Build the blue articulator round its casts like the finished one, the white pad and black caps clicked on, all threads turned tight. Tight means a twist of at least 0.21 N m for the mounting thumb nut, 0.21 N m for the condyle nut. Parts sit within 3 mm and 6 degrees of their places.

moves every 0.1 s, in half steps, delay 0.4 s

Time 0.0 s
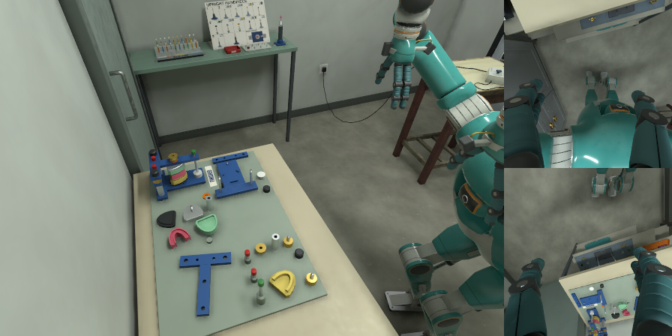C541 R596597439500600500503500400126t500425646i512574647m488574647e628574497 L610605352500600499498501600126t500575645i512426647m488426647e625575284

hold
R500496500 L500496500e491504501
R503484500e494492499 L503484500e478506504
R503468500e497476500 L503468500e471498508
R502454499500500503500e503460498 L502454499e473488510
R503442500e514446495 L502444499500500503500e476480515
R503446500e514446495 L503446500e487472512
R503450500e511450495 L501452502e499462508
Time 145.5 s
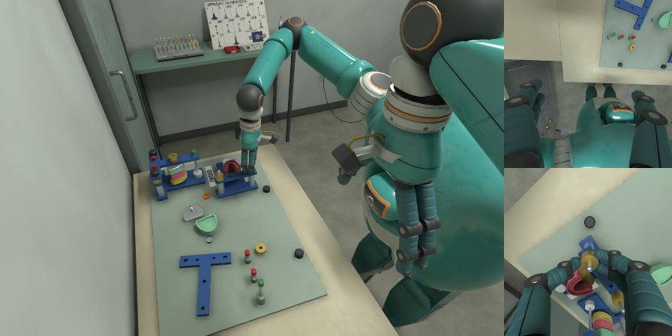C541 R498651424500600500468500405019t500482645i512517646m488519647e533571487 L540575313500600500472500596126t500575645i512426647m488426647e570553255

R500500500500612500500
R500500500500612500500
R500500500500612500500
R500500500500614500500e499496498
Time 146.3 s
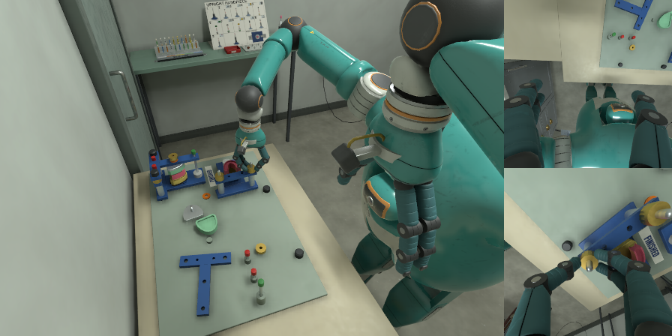C541 R498651423501600499408501539018t500482645i512517646m488518647e533570486 L540575313500600500472500596126t500575645i512426647m488426647e570553255

R498502501500604500500
R500500500500566500500
R500500500500526500500
hold
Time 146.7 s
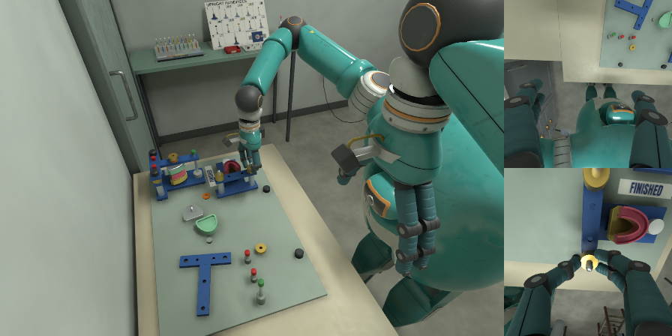C541 R498651423501600499466501594018t500482645i512517646m488518646e532570486 L540575313500600500472500596126t500575645i512426647m488426647e570552255

hold
R502502499500498500500t500508497i500494498m500492497
R500502500500494500500t500503499i500498499m500497499
R500500500500484500500t500499500i500501500m500501500
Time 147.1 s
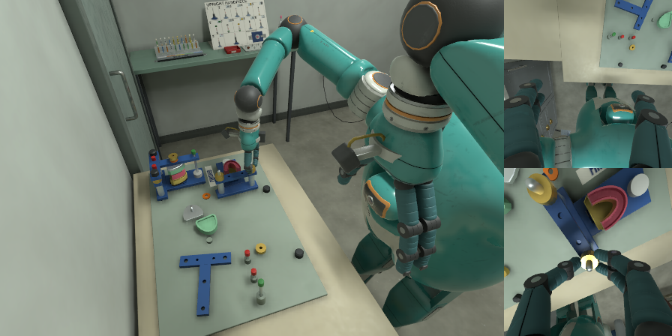C541 R498651424501600499516501599018t500482645i512517646m488518646e532569486 L540575313500600500472500596126t500575645i512426647m488426647e570553255

R502500499500470500500t500498500i500502500m500502500
R503500500500440500500t500497500i500502500m500503500
R503500500500408500500t500498500
R502500499500392500500i500501500
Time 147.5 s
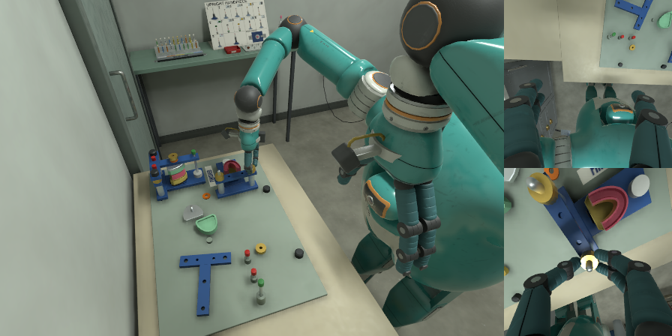C541 R498651424501600499513500599019t500481645i512517646m488519646e532569486 L540575313500600500472500596126t500575645i512426647m488426647e570553255

R500500500500388500500
R501500502500388500500
R501500502500388500500e503496500
R501500502500390500500t500499500i500501500
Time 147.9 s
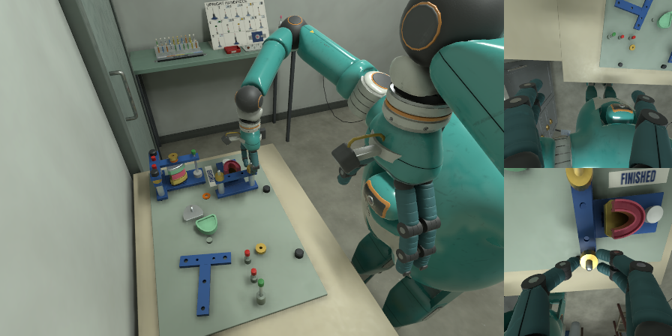C541 R498651423501600500463501593025t500479645i512520646m488521646e532570486 L540575313500600500472500596126t500575645i512426647m488426647e570553255

R501500502500390500500i500502500
R501502502500388500500m500501500
R501500502500388500500t500499500
R501500502500390500500
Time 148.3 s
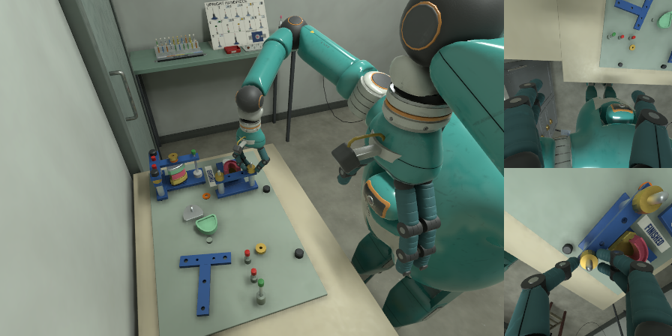C541 R498651424500600500407500536025t500478645i512520646m488522646e533570486 L540575313500600500472500596126t500575645i512426647m488426647e570553255

R500500503502388499500e500498500
R498500501502390499500
R498500501500390500500
R498502501500388500500
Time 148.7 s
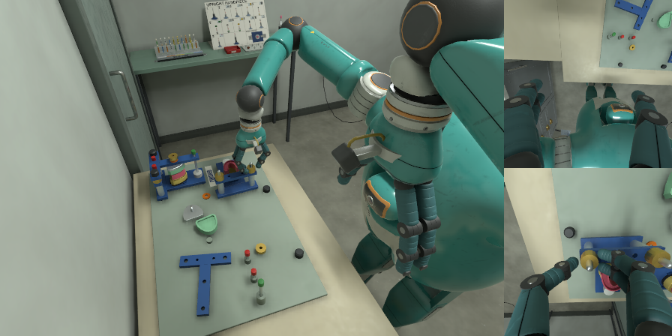C541 R499651424500600499410500456028t500477645i512522646m488522646e533570487 L540575313500600500472500596126t500575645i512426647m488426647e570553255

R498500501500390500500
R497500500500388500500e500492497
R498500501500388500500
R497498500500390500500
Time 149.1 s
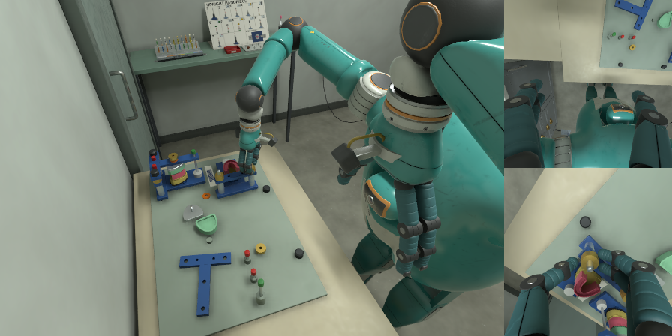C541 R498651424500600499470499405028t500477645i512522646m488523646e533571487 L540575313500600500472500596126t500575645i512426647m488426647e570552255

R498500501502388499500
R499500498500388500500
R498500497500396500500
R499500498500436500500
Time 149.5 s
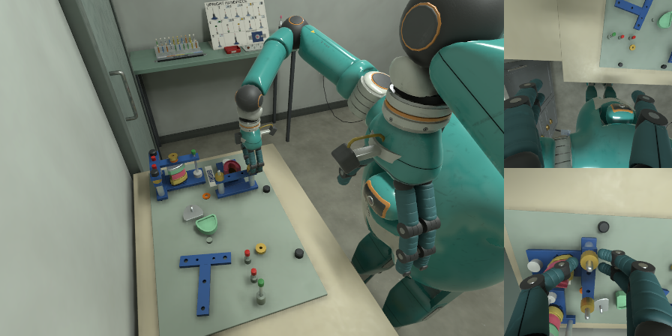C541 R498651424500600499549499413028t500477645i512522646m488523646e533570487 L540575313500600500472500596126t500575645i512426647m488426647e570553255

R500500500500476500500
hold
hold
Rt500503500i500497500m500496500
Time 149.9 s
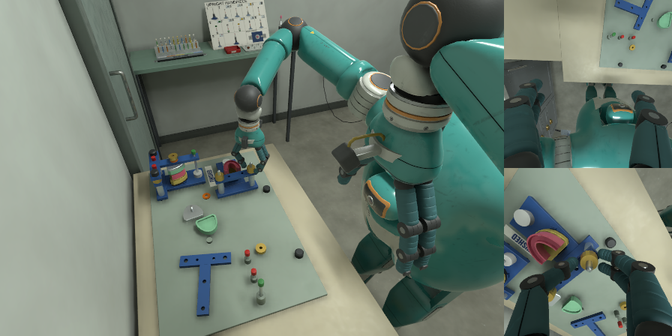C541 R498651424501600499596499471028t500477645i512522646m488523646e533571487 L540575313500600500472500596126t500575645i512426647m488426647e570553255

Ri500496500m500495500
Rt500504500
Rt500503501i500496501m500495500
Rt500499501i500496501m500501500
Ri500496500m500501500
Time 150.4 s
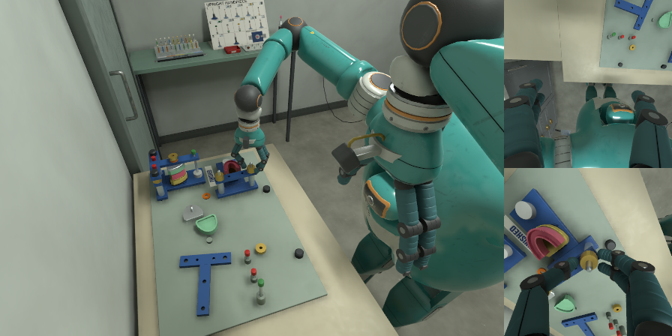C541 R498651424501600499597499475026t500478645i512521646m488521647e533571487 L540575313500600500472500596126t500575645i512426647m488426647e570553255

Rt500503499i500498499m500497499
Rt500509497i500495498m500492498
R498500501501508502500i500495498
R498500501501546502500t500509497i500494498
R500500500500588500500i500493497m500492497
R501502502500610500500m500491497e502492499
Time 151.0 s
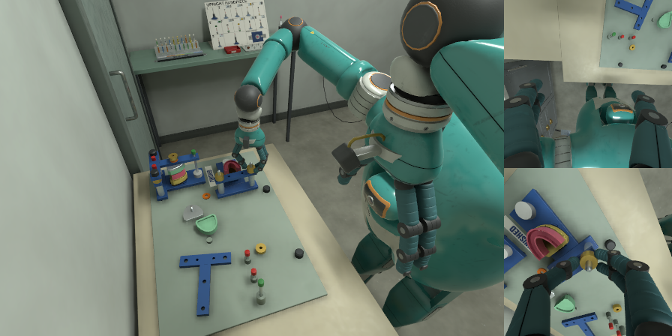C541 R498651424501600499597499475021t500480646i512517647m488519647e533571487 L540575313500600500472500596126t500575645i512426647m488426647e570553255

R501502502500614500500m500492497
R500500500500616500500t500508497
R501502502498614501500t500510496i500492497m500491497
R503500500498616501500t500508497i500493498m500492498
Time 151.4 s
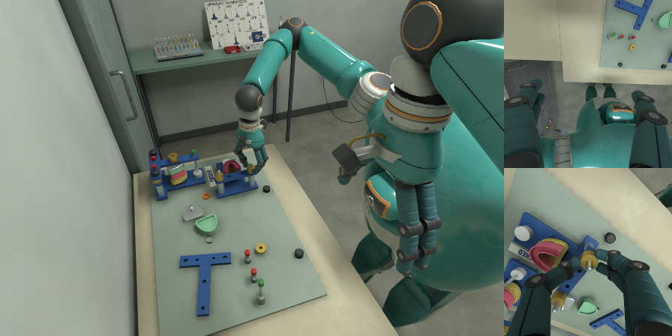C541 R498651424500600499578499437019t500481645i512517646m488518647e533571487 L540575313500600500472500596126t500575645i512426647m488426647e570553255

R502500499500614500500t500509496i500492497m500491497
R502502499500614500500t500511496i500491497m500490497
R502502499500616500500t500507498i500493498m500492498
R502500499500616500500i500494498e500496500
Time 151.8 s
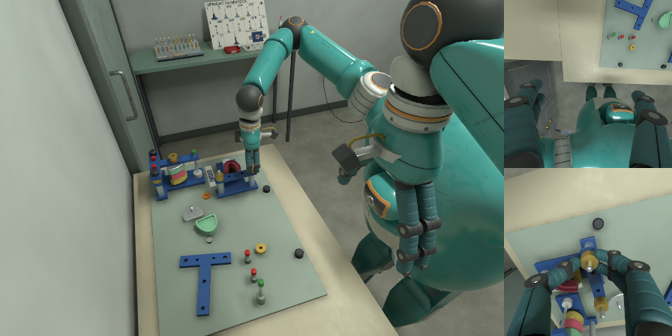C541 R498651424500600499504499400018t500482645i512517646m488518646e533570487 L540575313500600500472500596126t500575645i512426647m488426647e570553255

R502500499500606500500
R500502500500566500500t500509497i500493498m500491497
R500502500500526500500t500508497i500494498m500492497
Ri500493498
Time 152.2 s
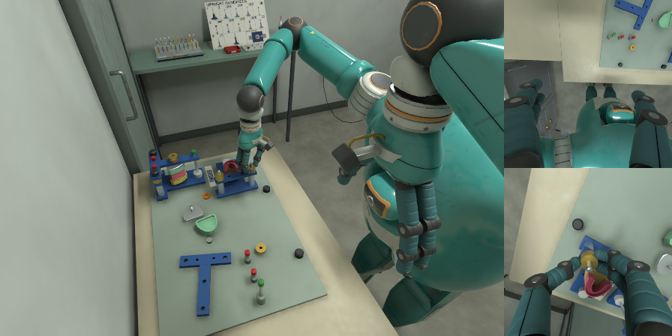C541 R498651424500600500427500431019t500482645i512517646m488518647e533571487 L540575313500600500472500596126t500575645i512426647m488426647e570553255

Rt500510497i500492498m500491497
Rt500515494i500488496m500486495
R501504502t500528485i500478490m500476489
R500506500500508500500t500540472i500467482m500465481
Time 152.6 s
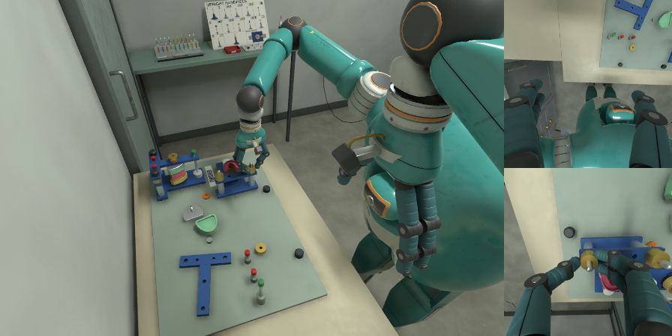C541 R498651424500600500406500466019t500481645i512517646m488518647e533570486 L540575313500600500472500596126t500575645i512426647m488426647e570553255

R500508500500544500500t500540472i500467482m500465481
R500508500499580498500i500467482
R499508498497600500500m500465481e499494496
R499508498500600500500t500539474
R500508500500564500500
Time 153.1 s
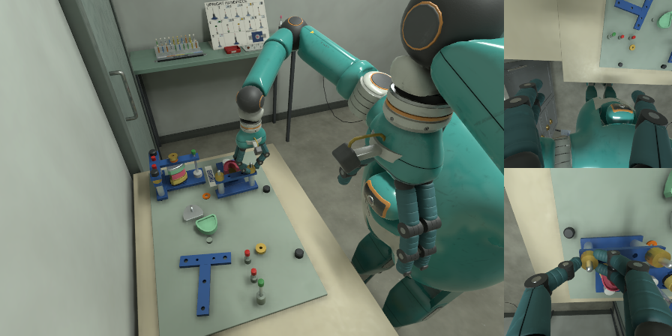C541 R499651424500600500404500471016t500483644i512516646m488517646e533570486 L540575313500600500472500596126t500575645i512426647m488426647e570553255

hold
hold
R501508502500502497500
hold
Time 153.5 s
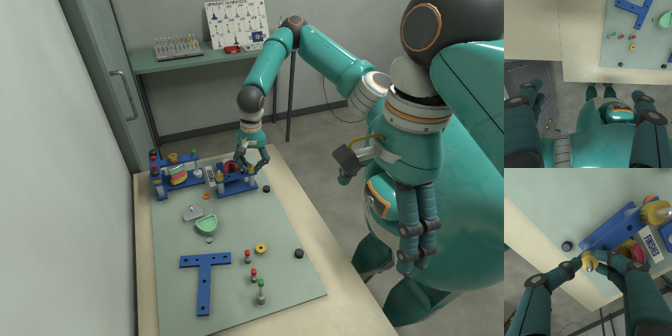C541 R498651423500600500407500536015t500484644i512516646m488517646e533570486 L540575313500600500472500596126t500575645i512426647m488426647e570553255

hold
R500508503500534500500
R500508503500568500500
R501508504499582498500t500538474i500470483m500463479
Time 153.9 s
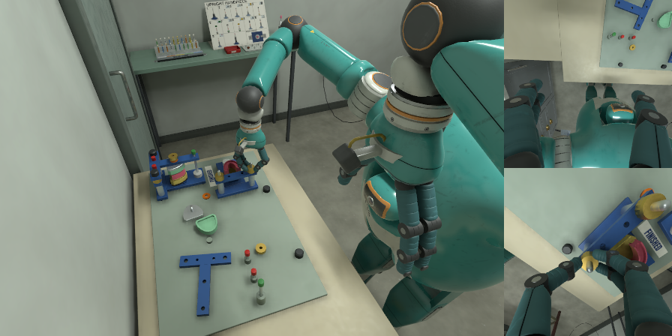C541 R498651423500600499408500540015t500484644i512514645m488518646e532570486 L540575313500600500472500596126t500575645i512426647m488426647e570553255

R501508504499580498500
R503510505500552497500t500537475i500476487m500461478
Rm500461480
hold
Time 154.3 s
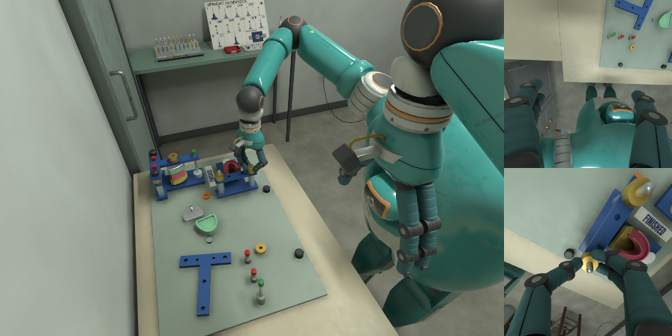C541 R498651423499600499425500566014t500484644i512513645m488518646e532570486 L540575313500600500472500596126t500575645i512426647m488426647e570553255

Rt500529480m500461479
R503512505t500522487i500492496m500469487
R505502507t500508496i500497499m500489497
R505492507t500499500i500501500m500501500
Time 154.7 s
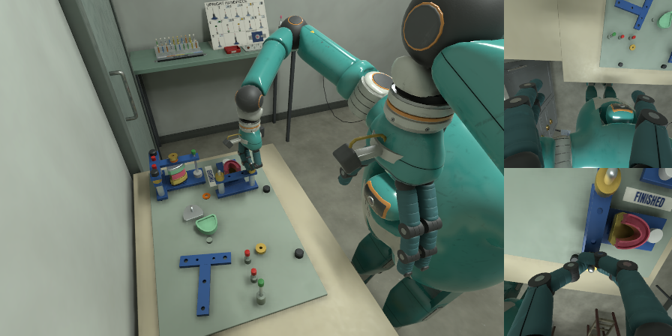C541 R498651423499600499448501585000t500493639i512496637m488520646e532570486 L540575313500600500472500596126t500575645i512426647m488426647e570553255

R503482505t500498500i500502500m500502500
R501474502t500498499i500503500m500504500
R500472500t500493501i500512503m500507500
R500474500t500490503i500520506m500504500
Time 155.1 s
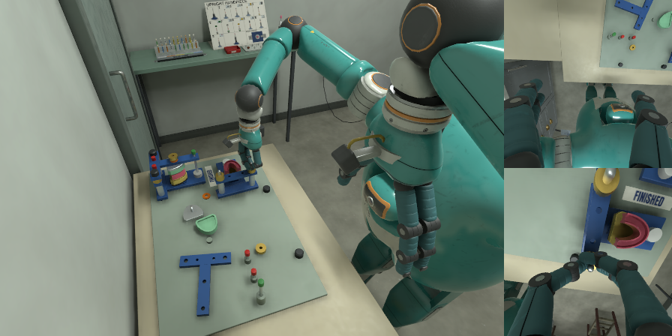C541 R498650423500600499448501585000t500492640i512496638m488520647e533570486 L540575313500600500472500596126t500575645i512426647m488426647e570553255

R500474500t500488504i500521507
R500476500t500491504i500517506
R500486500t500493503i500510504
Ri500506502
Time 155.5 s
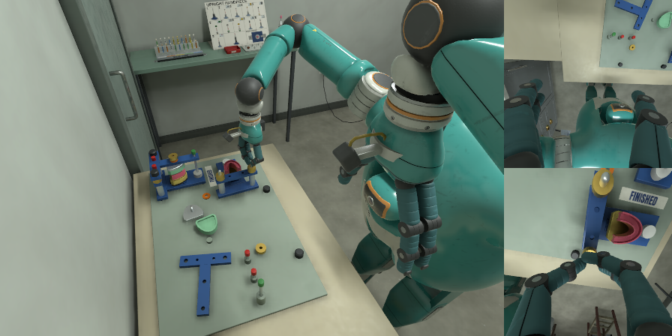C541 R498645423500600499448501585009t500487641i512502639m488524647e534569487 L540575313500600500472500596126t500575645i512426647m488426647e570553255

R500500500
hold
R500500500500496500500t500499500
R500502500500468500500i500501500
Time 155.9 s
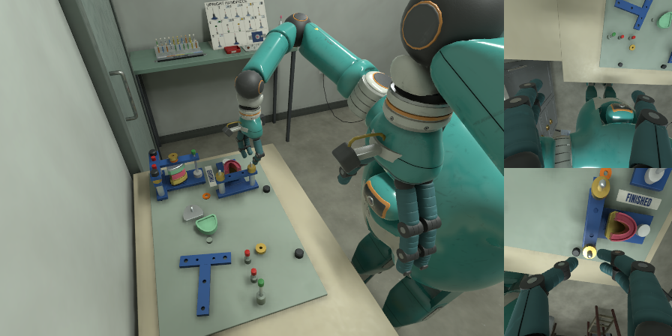C541 R498641423500600499448501585030t500476645i512522646m488525647e535568487 L540575313500600500472500596126t500575645i512426647m488426647e570553255

R500502500500434500500
R500502503500412500500e502496499
R500502503500406500500
R500502500500404500500
R501504502502402499500
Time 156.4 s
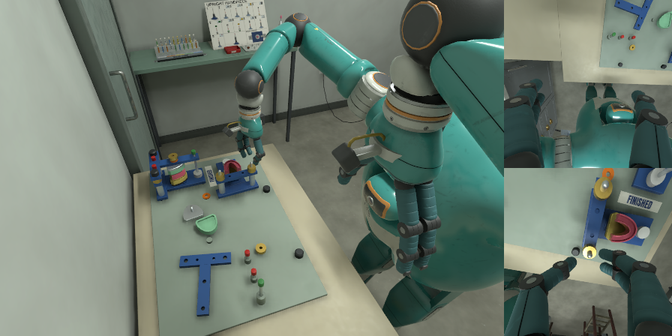C541 R498641423500600499440501580033t500474646i512524646m488525647e535568487 L540575313500600500472500596126t500575645i512426647m488426647e570553255

R500502503500404500500
R500502503500402500500
R501502502500402500500
R501502502500402500500
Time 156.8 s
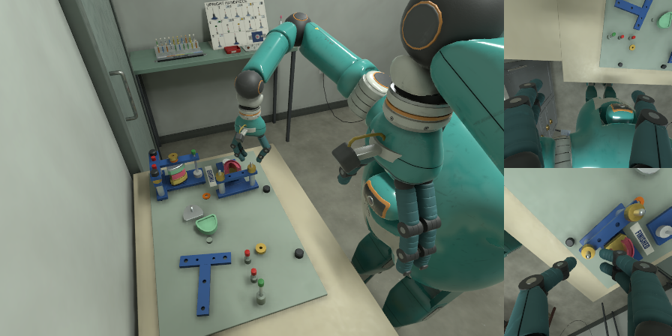C541 R498641424500600499403500525033t500474646i512524646m488525647e535568487 L540575313500600500472500596126t500575645i512426647m488426647e570553255

R500502503500402500500e502496499
R498502501500402500500
R500500500500402500500
R501502502502404499500
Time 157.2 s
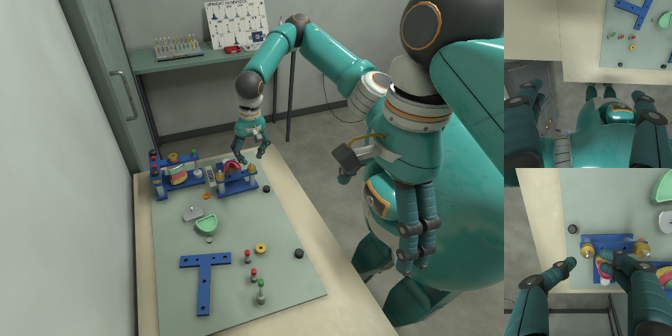C541 R498642424500600499410500455033t500474646i512524646m488525647e535569488 L540575313500600500472500596126t500575645i512426647m488426647e570553255

R500502503500402500500
R500506503500406500500
R500518500500434500500
R500534500500464500500
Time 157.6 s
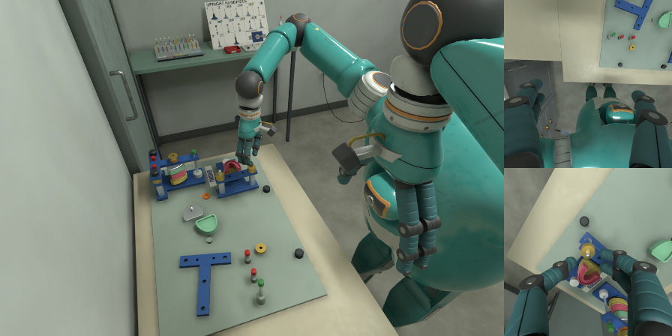C541 R498642425500600499462499407033t500474646i512524646m488525647e536569488 L540575313500600500472500596126t500575645i512426647m488426647e570553255

R500542500500484500500
R500538500
R500522500
hold
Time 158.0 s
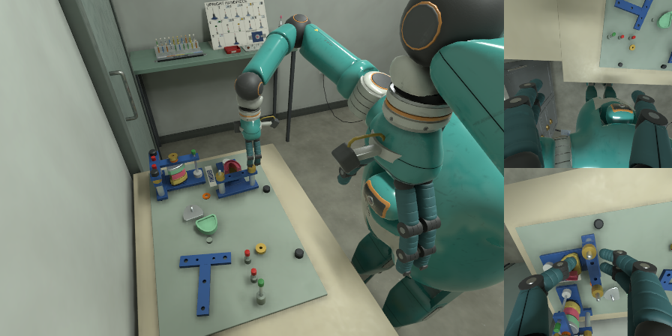C541 R498644425501600499524499403033t500474646i512524646m488525647e535570488 L540575313500600500472500596126t500575645i512426647m488426647e570553255

hold
hold
Rt500505500i500496500m500495500
hold
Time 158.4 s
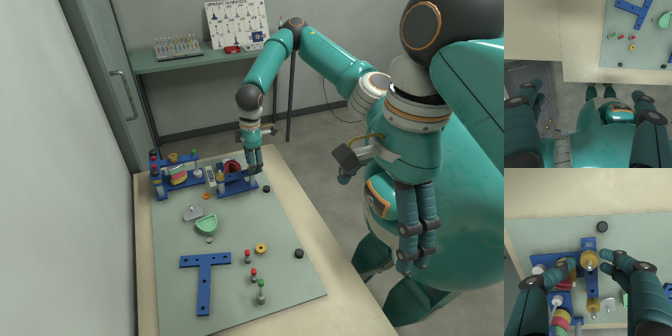C541 R498651425501600499531499405033t500474646i512524646m488525647e534571487 L540575313500600500472500596126t500575645i512426647m488426647e570553255

Rt500505500i500496500m500495500
Rt500505500i500496500m500495500
Rt500505500i500496500m500495500
Rt500505500i500496500m500495500
Rt500500499i500499500m500500499
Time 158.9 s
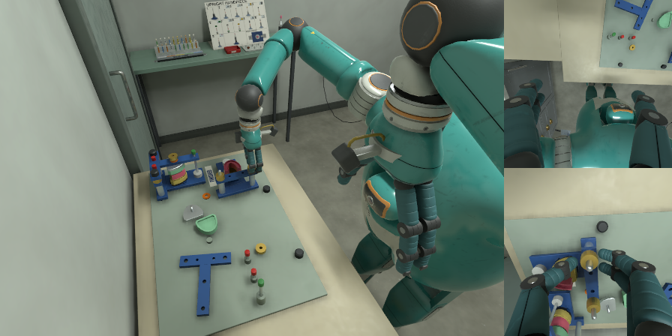C541 R498651425501600499531499405028t500477646i512522646m488522647e534571487 L540575313500600500472500596126t500575645i512426647m488426647e570553255

Rt500510496i500493498m500492497
Rt500520491i500486495m500484494
Rt500527487i500480492m500479492
hold
Rm500479491
hold
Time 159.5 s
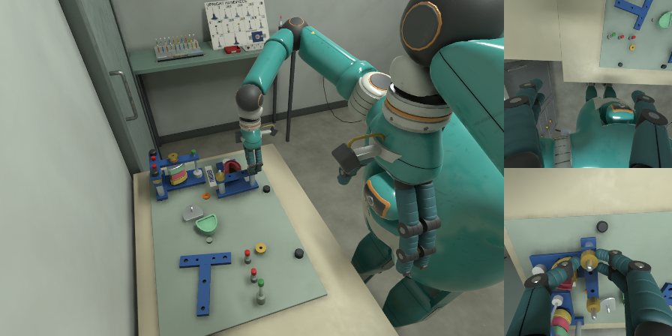C541 R498651425501600499531499405019t500482645i512518646m488519646e534571487 L540575313500600500472500596126t500575645i512426647m488426647e570553255

Ri500483493
hold
R499504498t500535478i500474487m500470485
R499506498t500540472i500469483m500465481
R499508498500518500500t500541471e498494497
R502508499500550500500i500469483m500465481
R502508499500574500500t500540472
R500510497500584500500
R500510497500568500500
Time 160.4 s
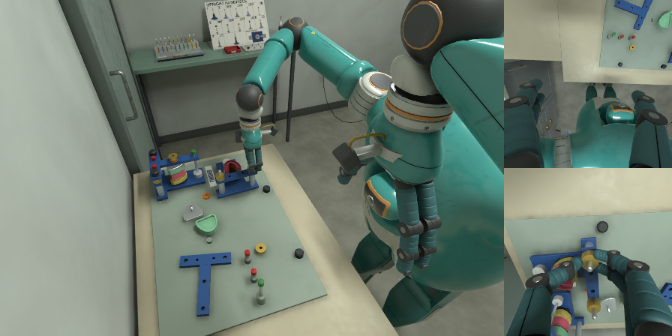C541 R498651425501600499529499404015t500484644i512516645m488517646e534571487 L540575313500600500472500596126t500575645i512426647m488426647e570553255

R496510498500534500500t500539473i500471484m500463480
Ri500472484m500463481
hold
hold
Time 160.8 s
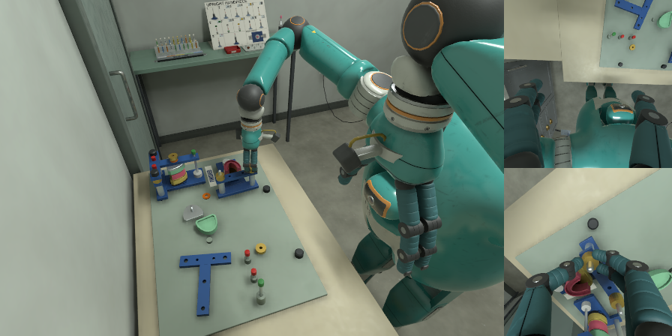C541 R499651425500600499479499402014t500485644i512513645m488519646e534570487 L540575313500600500472500596126t500575645i512426647m488426647e570553255

R491498501t500522489i500486493m500480493
R491488501t500499500i500499500m500499500
R491480501501502502500t500497501i500505502m500501500
R494474502t500492502i500507501m500501499
R498470501t500493502i500507501m500504500
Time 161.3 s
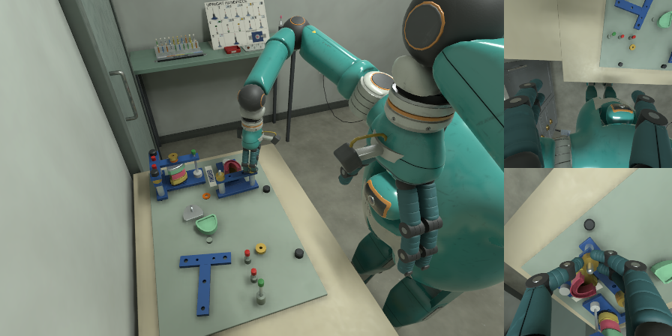C541 R500651425501600499472499404012t500486643i512511644m488520646e534571487 L540575313500600500472500596126t500575645i512426647m488426647e570553255

R500472500t500492501i500510501m500504500
R500474500t500492501i500510501
R500476500t500494501i500508501
R500486500t500496501
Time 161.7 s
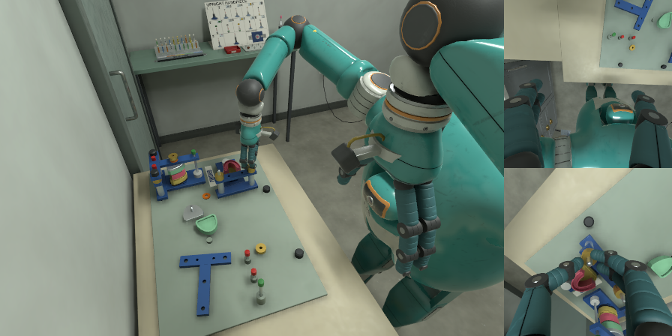C541 R499647425500600499471499404015t500484643i512513645m488521646e535570488 L540575313500600500472500596126t500575645i512426647m488426647e570553255

hold
hold
R499504498500470500500
R497506500502438499500i500501500
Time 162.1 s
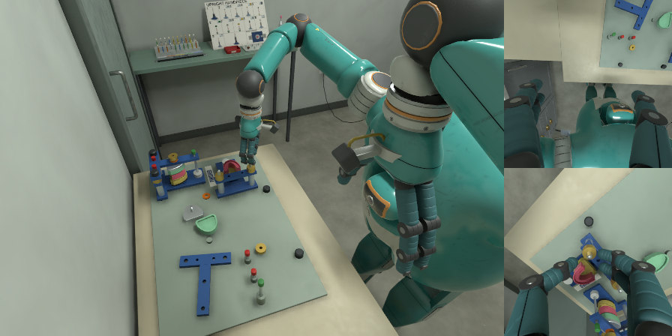C541 R499641425500600499471499404030t500476644i512523646m488524647e536569488 L540575313500600500472500596126t500575645i512426647m488426647e570553255

R496510501502422499500
R496514501499424498500
R496526501499448498500e495498496
R498536501500478500500
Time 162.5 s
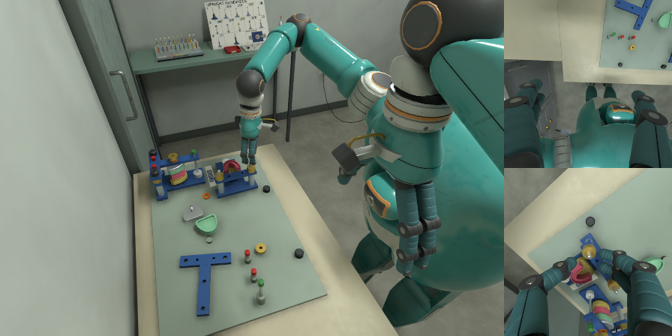C541 R499641425500600499485499401032t500475645i512524646m488524647e536569488 L540575313500600500472500596126t500575645i512426647m488426647e570553255

R500536500
R500534500
R500522500
R500508500
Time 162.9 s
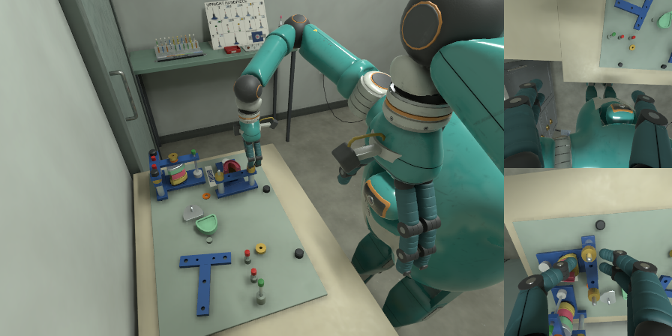C541 R498646425501600499529499404032t500475645i512524646m488524647e535569488 L540575313500600500472500596126t500575645i512426647m488426647e570553255

hold
hold
Rt500503500i500497500m500496500
Rt500504500i500496500m500495500
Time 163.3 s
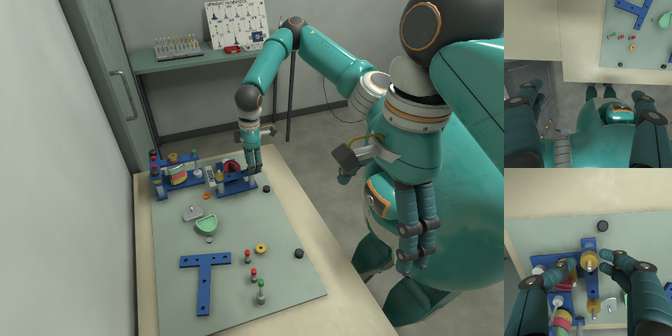C541 R498651425501600499530499405032t500475645i512524646m488524647e533570487 L540575313500600500472500596126t500575645i512426647m488426647e570553255

hold
Rt500504500i500496500m500495500
Rt500504500i500496500m500495500
Ri500496500m500495500
Rt500499501i500496501m500501500
Rt500499500i500496500
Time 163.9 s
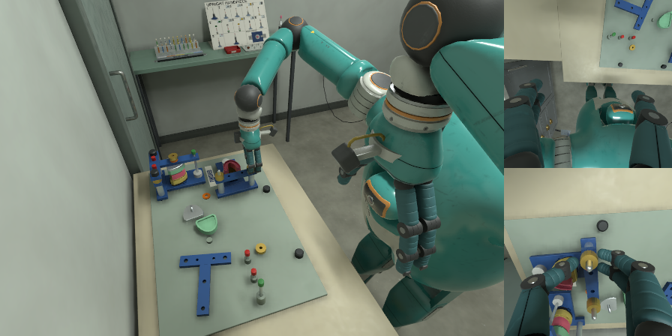C541 R498651425501600499530499404025t500478645i512521646m488520647e533570487 L540575313500600500472500596126t500575645i512426647m488426647e570552255

Rt500509497i500494498m500491497
Rt500519492i500488495m500484494
Rt500519492i500487494m500484494
Ri500487495m500485495
hold
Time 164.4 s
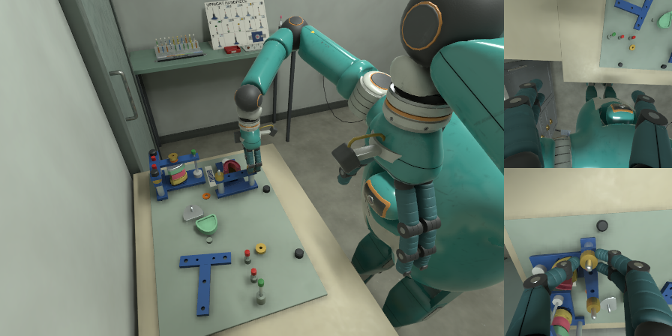C541 R498651425501600499530499405022t500479646i512518647m488519647e533570487 L540575313500600500472500596126t500575645i512426647m488426647e570552255

Rm500485495
hold
R500502500t500521491i500485494m500482493
R500504500t500529485i500478490m500475489
R500508500500504500500t500530483i500477489m500474488
R500508500500534500500t500534480i500474487m500471486
R500508500500564500500t500537476i500471485m500468483
R500508500500580500500t500540472i500468483m500465480
R500508500500580500500i500470483m500464480
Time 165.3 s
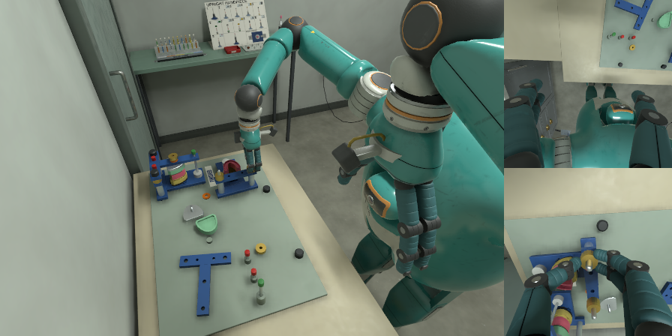C541 R498651425501600499529499404016t500483645i512515646m488516646e533570487 L540575313500600500472500596126t500575645i512426647m488426647e570552255

R497508500500552500500t500539474i500471484
R493508500500520500500m500461478
Rt500537476i500475486m500460478
hold
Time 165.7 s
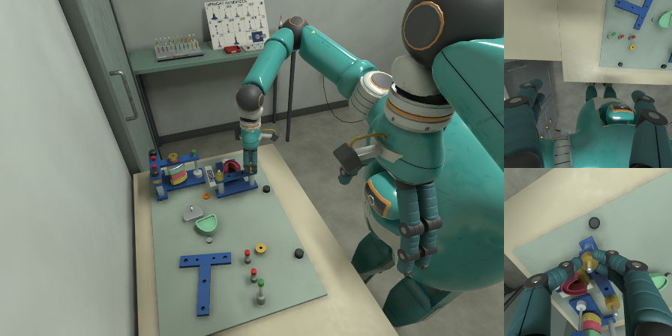C541 R499651425501600499485499401014t500484643i512513645m488518646e534571487 L540575313500600500472500596126t500575645i512426647m488426647e570552255

R491508501t500529483i500481490m500468485
R491498501t500511495i500493497m500488496
R491488501t500499500i500501500m500501500
R491478501t500498500i500502500m500502500
R495474503t500493502i500504500m500504500
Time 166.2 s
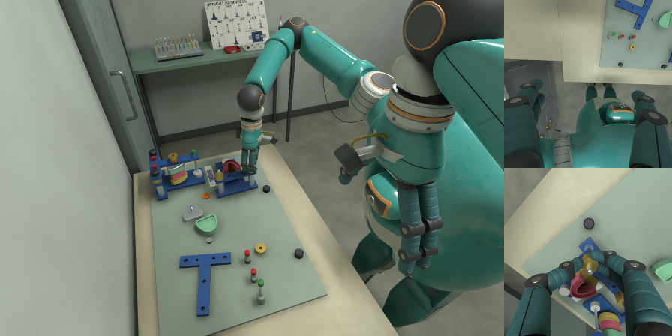C541 R499651425501600499471499404012t500485643i512510645m488519646e534571487 L540575313500600500472500596126t500575645i512426647m488426647e570553255

R500472503t500493501i500505500m500506500
R500474500t500494502i500510501
R502474499t500494502i500510501m500503500
R502476499t500495502i500508501
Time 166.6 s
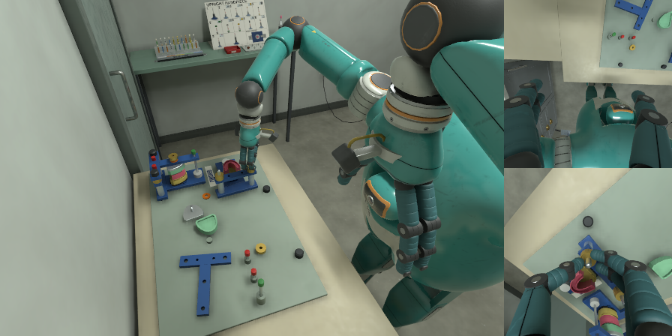C541 R498648425500600499470499404013t500485642i512512645m488519646e534570487 L540575313500600500472500596126t500575645i512426647m488426647e570553255

R500486500i500505501
Rt500498501
R500500500
Rt500499500
